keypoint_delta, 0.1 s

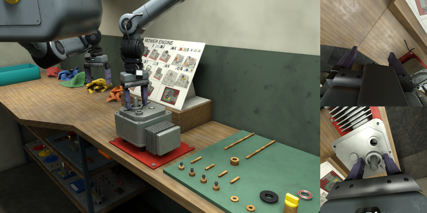R -104 346 994, -1 100 0, -89 0 -46, 58. L -304 328 1286, 0 100 0, 94 0 -34, 94. Base. Camera 521, -1 34 94, 100 4 0

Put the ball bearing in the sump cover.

R523480484491500496508500502 L501500500 B500500500
